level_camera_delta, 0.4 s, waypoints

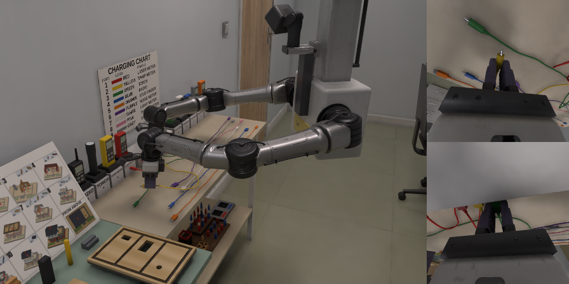R -241 728 1513, 0 100 0, 40 0 92, 15. L -228 708 1219, -9 100 -1, -10 0 99, 11. Base. Camera 768, 0 41 91, 100 0 0

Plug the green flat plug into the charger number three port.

R484500508500501500485 L500500500500500500489 B500500500
